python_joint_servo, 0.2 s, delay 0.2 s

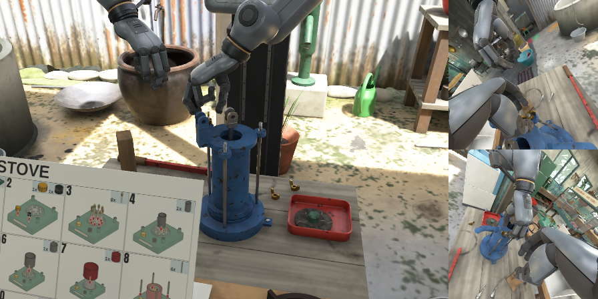R joints 31 91 -39 136 85 -44 1, 468 -185 340, -1 1 -100, 59 81 0, 23, tips 17 27 124, 25 67 125, 6 67 124, -13 41 66. L joints 108 44 -124 117 52 -11 52, 475 -57 282, 1 2 -100, -31 95 2, 30, tips 17 -23 123, 25 -68 124, 6 -69 124, -13 -41 60. Torso joints 673. Base. Camera 1312 126 685, -85 -15 -51, -17 98 0
right.servo_j([0.534, 1.582, -0.679, 2.380, 1.478, -0.767, 0.024])
right.gripper.move(0.023)
right.move_thumb(0.017, 0.027, 0.124)
right.move_index(0.025, 0.067, 0.125)
right.move_middle(0.006, 0.067, 0.124)
right.move_ring(-0.013, 0.041, 0.066)
left.servo_j([1.881, 0.766, -2.164, 2.044, 0.914, -0.188, 0.903])
left.gripper.move(0.030)
left.move_thumb(0.017, -0.023, 0.123)
left.move_index(0.025, -0.068, 0.124)
left.move_middle(0.006, -0.069, 0.124)
left.move_ring(-0.013, -0.041, 0.060)
torso.move(0.673)
base.move(0.000, 0.000, 0.000)

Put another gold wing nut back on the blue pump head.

right.servo_j([0.535, 1.580, -0.679, 2.377, 1.479, -0.768, 0.022])
right.move_index(0.026, 0.066, 0.125)
right.move_middle(0.006, 0.068, 0.125)
left.servo_j([1.718, 1.030, -2.079, 2.291, 0.659, -0.397, 1.025])
left.gripper.move(0.033)
left.move_thumb(0.016, -0.022, 0.124)
left.move_index(0.026, -0.071, 0.124)
left.move_middle(0.006, -0.072, 0.124)
left.move_ring(-0.013, -0.040, 0.066)
